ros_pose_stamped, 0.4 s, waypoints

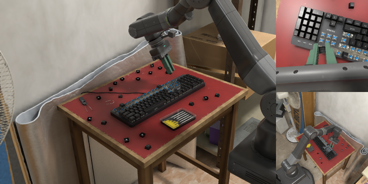R 587 -74 84, -45 -13 -88, -30 95 1, 15. Base. Camera -246 918 710, 63 -60 -49, -71 -71 -5
pose: {position: {x: 0.5875, y: -0.0736, z: 0.0843}, orientation: {x: 0.149, y: -0.959, z: 0.033, w: 0.240}}
gripper: {position: 0.0150}
base: {forward: 0.0000, left: 0.0000, turn_left: 0.000}

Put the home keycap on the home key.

pose: {position: {x: 0.5623, y: -0.0634, z: 0.0590}, orientation: {x: -0.018, y: -0.970, z: -0.008, w: 0.243}}
gripper: {position: 0.0123}
base: {forward: -0.0001, left: 0.0002, turn_left: 0.000}
